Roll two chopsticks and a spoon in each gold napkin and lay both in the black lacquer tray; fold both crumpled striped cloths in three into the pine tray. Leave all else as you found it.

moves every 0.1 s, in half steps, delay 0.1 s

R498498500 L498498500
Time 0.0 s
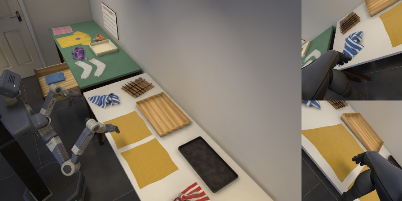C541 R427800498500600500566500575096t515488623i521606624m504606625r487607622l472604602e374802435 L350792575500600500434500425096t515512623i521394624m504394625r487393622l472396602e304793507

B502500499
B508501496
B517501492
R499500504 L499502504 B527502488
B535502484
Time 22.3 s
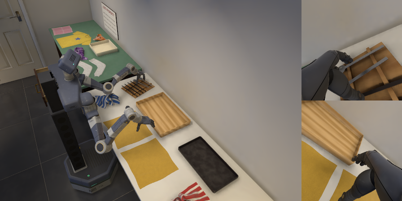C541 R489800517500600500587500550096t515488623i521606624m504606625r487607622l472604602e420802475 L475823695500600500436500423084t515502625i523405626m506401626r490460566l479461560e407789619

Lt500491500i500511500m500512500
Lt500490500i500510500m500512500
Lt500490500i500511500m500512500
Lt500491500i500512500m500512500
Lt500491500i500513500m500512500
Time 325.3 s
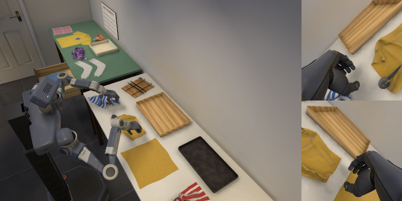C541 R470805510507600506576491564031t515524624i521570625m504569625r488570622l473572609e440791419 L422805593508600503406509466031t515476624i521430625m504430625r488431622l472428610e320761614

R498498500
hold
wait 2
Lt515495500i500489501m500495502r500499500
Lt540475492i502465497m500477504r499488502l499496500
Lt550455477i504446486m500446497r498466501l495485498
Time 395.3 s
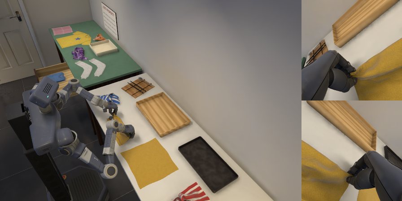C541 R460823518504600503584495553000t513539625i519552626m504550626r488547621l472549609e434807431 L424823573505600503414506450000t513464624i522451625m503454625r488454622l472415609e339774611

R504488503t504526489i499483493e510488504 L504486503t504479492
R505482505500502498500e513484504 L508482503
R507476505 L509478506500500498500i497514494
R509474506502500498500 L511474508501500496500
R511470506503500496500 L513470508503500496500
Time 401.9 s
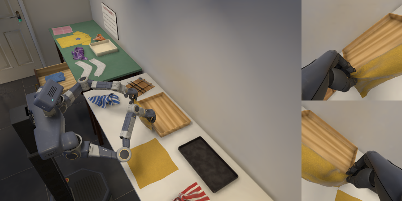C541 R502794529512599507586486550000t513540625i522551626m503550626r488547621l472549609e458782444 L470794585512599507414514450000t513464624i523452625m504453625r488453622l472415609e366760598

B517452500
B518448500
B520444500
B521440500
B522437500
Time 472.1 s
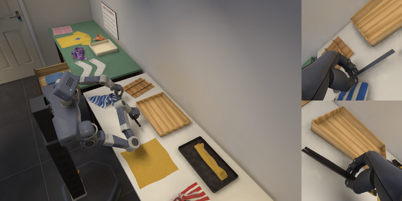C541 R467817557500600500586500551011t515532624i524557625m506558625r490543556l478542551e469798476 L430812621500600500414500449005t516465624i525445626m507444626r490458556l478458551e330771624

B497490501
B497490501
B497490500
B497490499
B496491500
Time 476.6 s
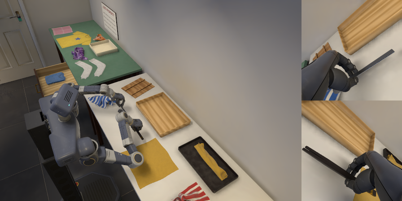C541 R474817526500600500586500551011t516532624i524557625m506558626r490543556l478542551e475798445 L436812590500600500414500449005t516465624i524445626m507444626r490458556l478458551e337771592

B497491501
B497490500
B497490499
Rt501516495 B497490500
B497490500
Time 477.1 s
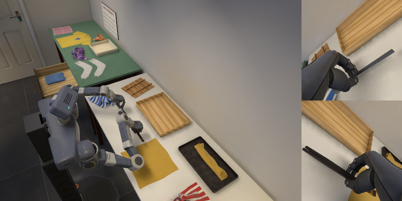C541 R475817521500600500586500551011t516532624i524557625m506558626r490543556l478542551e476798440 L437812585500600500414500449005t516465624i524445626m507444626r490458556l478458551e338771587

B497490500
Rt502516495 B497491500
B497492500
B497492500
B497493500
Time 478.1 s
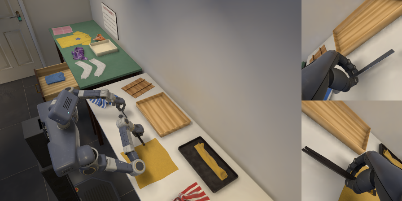C541 R477817512500600500586500551011t515532624i524557625m506558626r490543556l478542551e478798431 L439812576500600500414500449005t516465624i524445626m507444626r490458556l478458551e339771579

hold
B499499500
Lt501485495i498509496m499507496 B499497500
B499496500
B498495500
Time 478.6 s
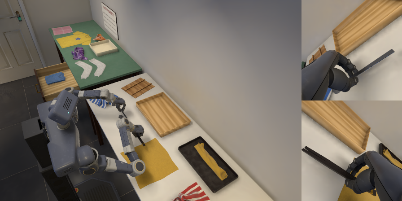C541 R477817511500600500586500551011t515532624i524557625m506558626r490543556l478542551e478798430 L439812576500600500414500449005t516465624i525445626m507444625r490458556l478458551e339771578

B498493500
B498492500
B497492500
B497491500
B497490500
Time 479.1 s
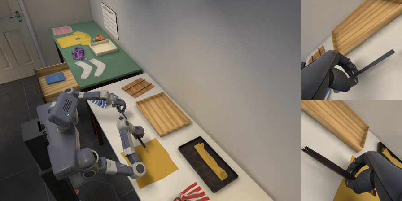C541 R478817507500600500586500551011t515532624i524557625m506558626r490543556l478542551e479798426 L440812572500600500414500449005t516465624i525445626m506444625r490458556l478458551e340771574

B497490500
B496491500
B497491500
B497490500
B497491500
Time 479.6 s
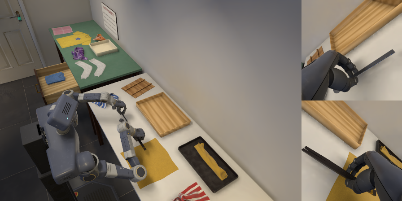C541 R479817502500600500586500551011t515532624i524557625m506558626r490543556l478542551e480798421 L441812566500600500414500449005t516465624i525445626m506444625r490458556l478458551e341771569

B497492500
B498492500
B498493501
B498495500
B498496500
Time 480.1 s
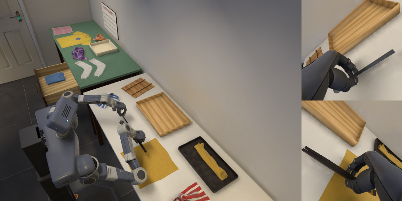C541 R480817498500600500586500551011t515532624i524557625m506558626r490543556l478542551e481798417 L442812562500600500414500449005t516465624i525445626m506444625r490458556l478458551e342771564

B499497500
hold
Rt503516495
B500498500
B499496500
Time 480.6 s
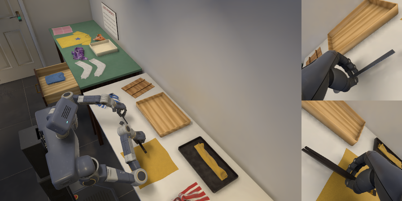C541 R480817496500600500586500551011t515532624i524557625m506558626r490543556l478542551e481798415 L443812560500600500414500449005t516465624i525445626m506444625r490458556l478458551e343771563

Rt502516495 B498495500
B497494500
B497492500
B497490500
B497489500
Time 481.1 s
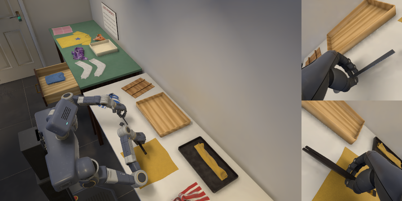C541 R480817493500600500586500551011t516532624i524557625m506558626r490543556l478542551e482798412 L443812557500600500414500449005t516465624i525445626m506444625r490458556l478458551e343771560

B496488500
B496487500
B495486500
B495485500
B495485500
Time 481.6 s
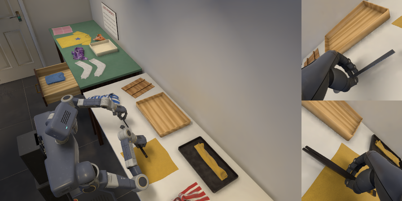C541 R482817486500600500586500551011t516532624i524557625m506558626r490543556l478542551e484798405 L445812550500600500414500449005t516465624i525445626m506444625r490458556l478458551e345771553

B495484500
Rt501516495 B495484500
B495484500
B495484500
Rt502516495m500493496 B494484500
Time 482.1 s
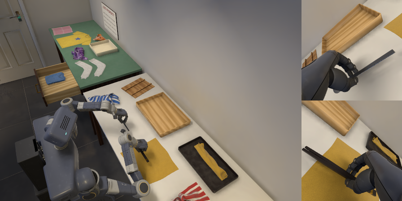C541 R484817477500600500586500551011t515532624i524557625m506558626r490543556l478542551e485798396 L447812542500600500414500449005t516465624i525445626m506444625r490458556l478458551e347771544

B495485500
B495486500
Rm499493497 B495486500
B496487500
B496488500
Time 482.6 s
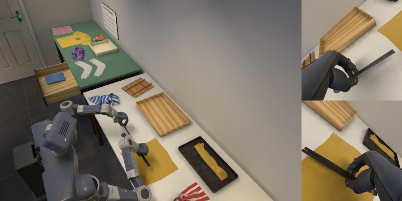C541 R486817469500600500586500551011t515532624i524557625m506558625r490543556l478542551e487798388 L448812533500600500414500449005t516465624i525445626m506444625r490458556l478458551e348771535

Lt503484495i497509497 B497489500
B497491500
B497492500
B498494500
B499495500
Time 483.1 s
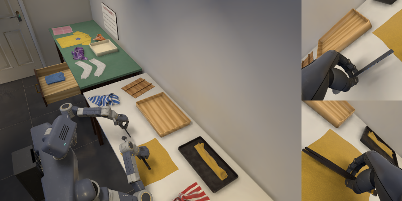C541 R487817463500600500586500551011t515532624i524557625m506558625r490543556l478542551e488798382 L450812527500600500414500449005t516465624i524445626m506445625r490458556l478458551e349771530

hold
B499498500
hold
hold
hold
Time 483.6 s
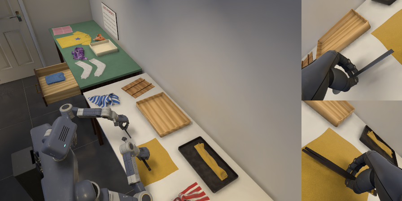C541 R487817462500600500586500551011t515532624i524557625m506558625r490543556l478542551e489798381 L450812526500600500414500449005t516465624i524445626m506445625r490458556l478458551e350771528

hold
hold
hold
Lt501484494i497510496m500506497
hold
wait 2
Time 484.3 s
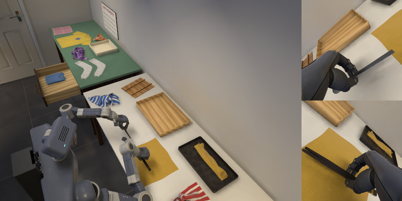C541 R487817462500600500586500551011t515532624i524557625m506558625r490543556l478542551e489798381 L450812526500600500414500449005t516465624i524445626m507444625r490458556l478458551e350771528

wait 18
Rm500494497
hold
hold
hold
hold
hold
hold
hold
hold
hold
hold
hold
Ri498491497
hold
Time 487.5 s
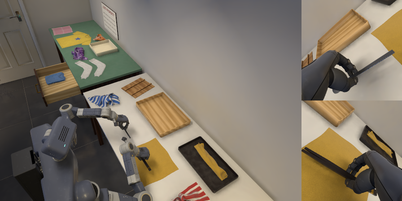C541 R487817462500600500586500551011t515532624i524557625m506558625r490543556l478542551e489798381 L450812526500600500414500449005t515465624i523445626m507444625r490458556l478458551e350771528

hold
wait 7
Rm500494498
hold
hold
Rm499493497
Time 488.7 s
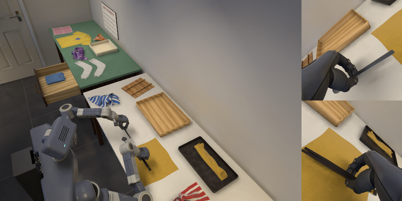C541 R487817462500600500586500551012t515532624i524558626m507558626r490543556l478542551e489798381 L450812526500600500414500449005t515465624i523445626m507444625r490458556l478458551e350771528

hold
hold
hold
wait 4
R498502498
R498506498
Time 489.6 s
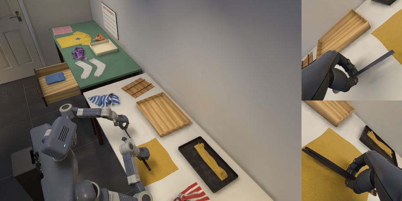C541 R487817462500600500586500551011t515532624i524558626m506558626r490543556l478542551e489798381 L450812526500600500414500449005t515465624i523445626m507444625r490458556l478458551e350771528

R501510496 Li499509497m499507497
R501514496
R501520496
R501524496
R501526496500502500500
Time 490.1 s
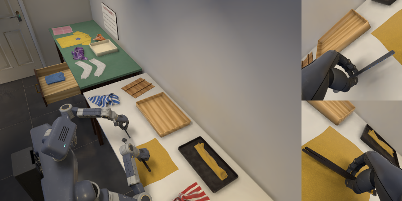C541 R487820461500600500586500551011t515532624i524558626m506558626r490543556l478542551e488800379 L450812526500600500414500449005t515464624i525445626m507444625r490458556l478458551e350771528

R501528496
R501528496
R501526496
R501526496
R501526496500502500500e496508489
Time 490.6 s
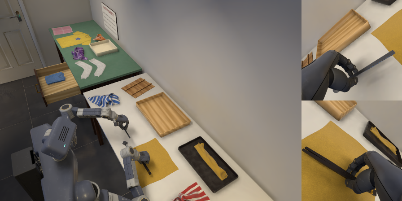C541 R488828461500600500587500550011t515532624i524558626m506558626r490543556l478542551e486804377 L450812526500600500414500449005t515464624i525445626m507444625r490458556l478458551e350771528

R501522496e497504491
R501518496
R501512496
R500506498
Lt503485495
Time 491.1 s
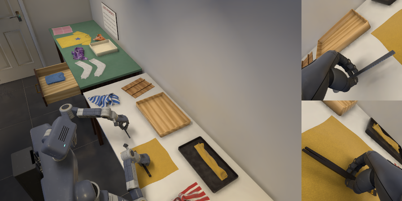C541 R488834461500600500587500549011t515532624i524558626m506558626r490543556l478542551e484806375 L450812526500600500414500449005t515464624i525445626m507444625r490458556l478458551e350771528

R498500498
hold
hold
hold
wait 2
Rt502513496i499493497m500495497
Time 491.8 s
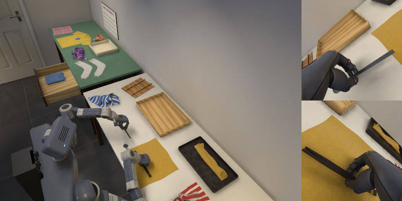C541 R488834461500600500587500549011t515532624i524558626m506558626r490543556l478542551e484806374 L450812526500600500414500449005t516465624i525445626m507444625r490458556l478458551e350771528

Rt501505499i500497499m500498499
Rt500499500i500501500m500501500
Rt500498500i500502500m500502500
Rt500497500i499503500m500503500
Rt500496500i500504500m500504500
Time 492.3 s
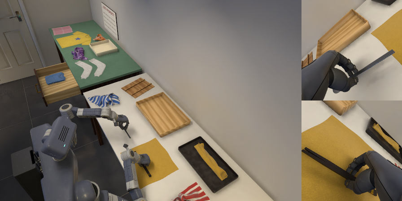C541 R488834461500600500587500549016t515529625i524560626m506560626r490543556l478542551e484806375 L450812526500600500414500449005t516465624i525445626m507444625r490458556l478458551e350771528

Rt500497500i500506500m500506500r500499504l501498502
Rt500500499i500504500m500504500l500498505
Rt500502500r500497504l501498505
Rr500499505l500499502
Rr500499505l500500502
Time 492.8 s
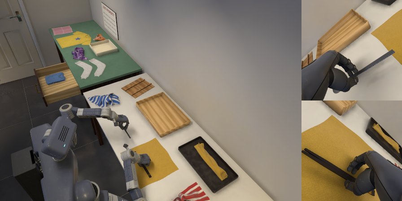C541 R488834461500600500587500549023t515528624i524565626m506565626r490540561l479539556e484806375 L450812526500600500414500449005t516465624i525445626m507444625r490458556l478458551e350771528

Rr500501503l500500502
Rr500500502
Rl501500502
Rr500500501
Rl500500502
Rl500500501
hold
R498494498
R501488496 L501498496
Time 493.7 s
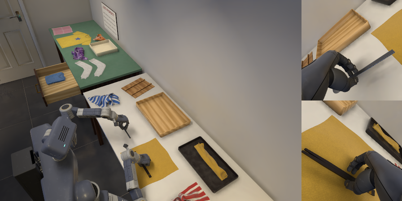C541 R488834461500600500587500549022t515528625i524565626m506565626r490540566l479539560e484806375 L450812526500600500414500449005t516465624i525445626m507444625r490458556l478458551e350771528

R501482496 L501498494
R501478496 L502500490
R499476496500498500500 L504500489
R501476496 L504500489500502500500
R501478492500498500500 L504500489
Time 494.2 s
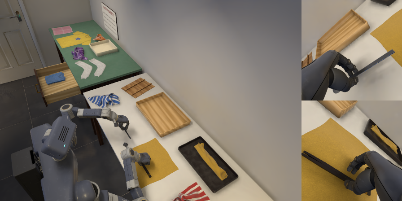C541 R488830460500600500587500550022t515528625i524565626m506565626r490540566l479539560e485805375 L450812525500600500414500449005t516465624i525445626m507444625r490458556l478458551e351771528

R504480487 L506502487
R508482477500498500500 L509502483
R509484469 L512504476
R511482461502496500500e506496465 L518506467i497510496
R514482456 L522508457
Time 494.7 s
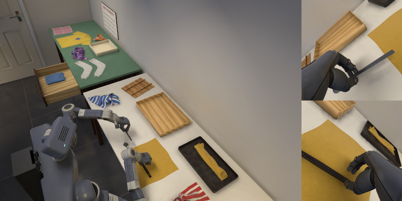C541 R490825456500600500586500551022t515528625i524565626m506565626r490540566l479539560e486804372 L453813521500600500413500450005t516465624i525445626m507444625r490458556l478458551e354772529

R517482448500496500500 L528512446e551498509
R518484444 L532514441
R518484440500498500500 L537514435
R519484438500496500500 L538516429
R521482435e490500439 L541518426e586506496
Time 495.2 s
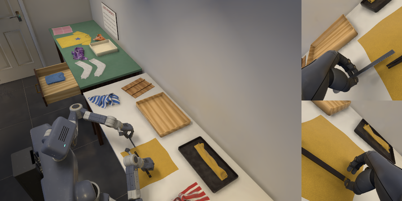C541 R495820442500600500584500554022t515528625i524565626m506565626r490540566l479539560e486804359 L461817507500600500413500450005t516465624i525445626m507444625r490458556l478458551e368773531

R521482435500496500500e488498439 L541518424e591504491
R521484437e483500442 L541518426e590508485
R519486436500496500500 L541518426e587514478
R518488440 L539518427e586510472
R518488444498498500500 L538518431
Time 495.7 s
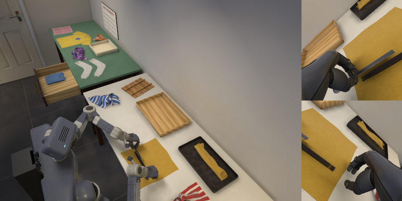C541 R500816425500600501582500557022t515528625i524565626m506565626r490540566l479539560e481805342 L472822487500600500413500450005t516465624i525445626m507444625r490458556l478458551e392776528

R517488448498498500500 L535516439
R514490454500498500500 L530514444
R511492461500498500500 L525512451e549504472
R508494467500498500500 L521510459
R506496477 L515506472
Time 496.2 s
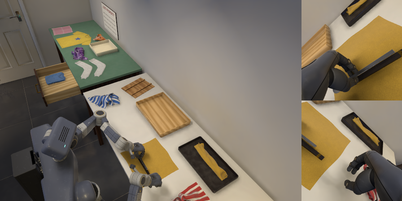C541 R505813412500600500581500558022t515528625i524565626m506565626r490540566l479539560e475806332 L482827470500600500413500450005t516465624i525445626m507444625r490458556l478458551e410778519

R502496486 L509502483
R501496494 L503500494
hold
hold
hold
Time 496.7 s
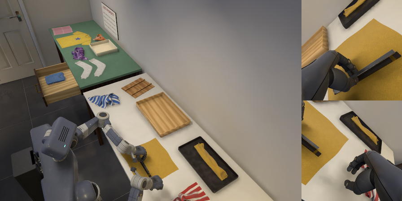C541 R506813408500600500581500559022t515528625i524565626m506565626r490540566l479539560e473806329 L484828466500600500413500450005t516465624i525445626m507444625r490458556l478458551e414779516

hold
hold
R496500501
R495500503 L498498502
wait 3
L498502500
L498506500
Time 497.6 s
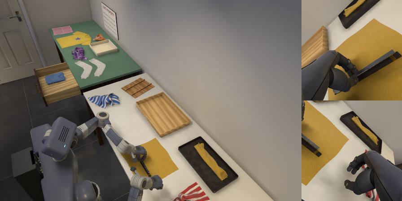C541 R506813409500600500581500559022t515528625i524565626m506565626r490540566l479539560e473806330 L484828466500600500413500450005t516465624i525445626m507444625r490458556l478458551e414779517

L498510500
L498512500
L498514500
L498514500
L498510500
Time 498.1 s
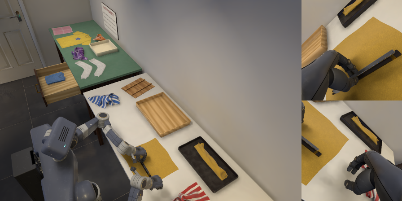C541 R506813409500600500581500559022t515528625i524565626m506565626r490540566l479539560e473806330 L484831466500600500413500450005t516465624i525445626m507444625r490458556l478458551e413781516

L498506500
Lt501485495
hold
hold
Lt501492498i499505498m499503499
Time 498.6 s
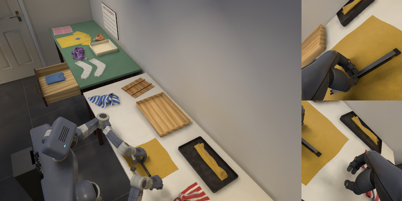C541 R506813409500600500581500559022t515528625i524565626m506565626r490540566l479539560e473806330 L485833466500600500413500450005t516465624i525445626m507444625r490458556l478458551e413782516

Lt501500500i500499500m500501500
Lt500501500i500498500m500498500
L498500500t500502500i500497500m500497500
Lt500503500i500497500m500496500
Lt500506500i500491500m500493500r500501502l500501501
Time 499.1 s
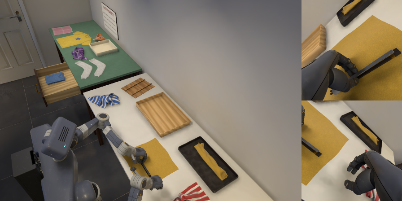C541 R506813409500600500581500559022t515528625i524565626m506565626r490540566l479539560e473806330 L485833466500600500413500450009t516467625i525443626m506442626r490458556l478458551e413782516

Lt500504500i499493500r501503503l501502505
Lt500501500r500501506l500501504
Lr500501504l501502504
Ll500501504
Lt499500500r500500502l501501504
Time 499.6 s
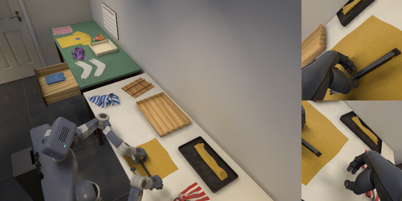C541 R506813409500600500581500559022t515528625i524565626m506565626r490540566l479539560e473806330 L485833466500600500413500450021t516471625i524435626m506435626r490460561l478460555e413782516

Lr500500502l500499503
Lr500500502l501500502
Li500501500r500500502
Lr500500502
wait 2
R498500502 L498494502
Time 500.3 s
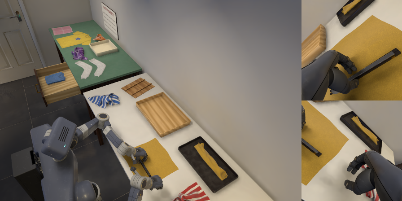C541 R506813409500600500581500559022t515528625i524565626m506565626r490540566l479539560e473806330 L485833466500600500413500450020t515471625i524436626m506435626r490460566l479461560e413782516

R495500505 L498488502
R490502509 L498480502e504484503
R488504512 L496476501
R485506516 L496476501
R482508519500502500500 L495480503
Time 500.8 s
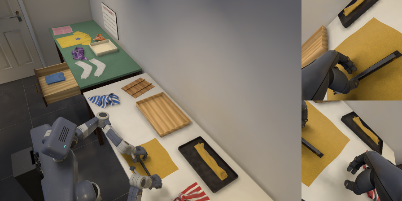C541 R505814411500600500581500559022t515528625i524565626m506565626r490540566l479539560e474807331 L484829466500600500413500450020t515471625i524436626m506435626r490460566l479461560e414779517

R480508521e510498514 L491484507
R478508523500502500500e510498514 L486486510
R478510525500502500500 L478488512
R478510525500502500500 L469490517500502500500
R477510527500502500500 L462492522500504500500
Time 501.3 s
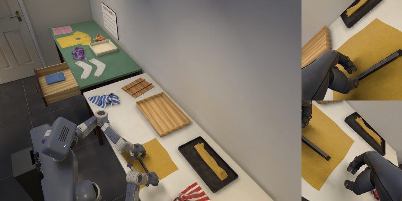C541 R500817417500600500582500557022t515528625i524565626m506565626r490540566l479539560e476807335 L481825469500600500413500450020t515471625i524436626m506435626r490460566l479461560e411778519

R477510527500502500500 L459492524
R478512525500502500500 L455492525500502502500e458492521
R478510523500502500500 L455492525500502502500e451488526
R480508521 L457492525500504500500e450494520
R483508517500502500500 L457492523
